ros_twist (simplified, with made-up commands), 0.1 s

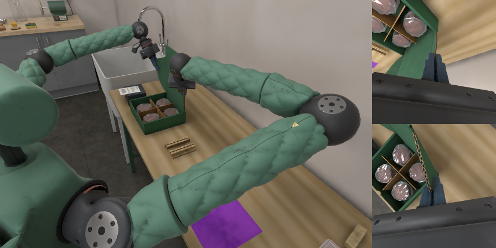R 706 -118 213, 52 16 -84, 33 -94 2, 3. L 887 127 213, 0 -47 -88, 100 -3 2, 3. Base. Camera -87 -479 702, 73 32 -61, 42 -91 3

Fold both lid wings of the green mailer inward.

right_twist: {linear: {x: -0.010, y: 0.052, z: -0.001}, angular: {x: 0.03, y: -0.05, z: -1.00}}
right_gripper: {position: 0.003}
left_twist: {linear: {x: -0.053, y: -0.011, z: -0.001}, angular: {x: -0.05, y: 0.04, z: 0.99}}
left_gripper: {position: 0.003}
cmd_vel: {linear: {x: 0.000, y: 0.000}, angular: {z: 0.00}}
